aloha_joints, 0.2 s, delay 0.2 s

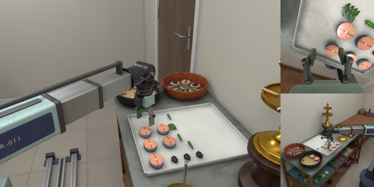R joints 53 87 123 122 0 -87 7, 478 -560 63, 0 0 -100, -86 -50 0, 67. Torso joints 613. Base. Camera -326 -384 647, 86 -17 -48, -21 -98 -3
[0.918, 1.525, 0.123, 0.122, -0.001, -1.520, 0.126, 0.69, 0.613, 0.000, 0.000, 0.000]

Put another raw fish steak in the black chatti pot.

[0.943, 1.507, 0.112, 0.111, -0.004, -1.504, 0.102, 0.69, 0.613, 0.000, 0.000, 0.000]
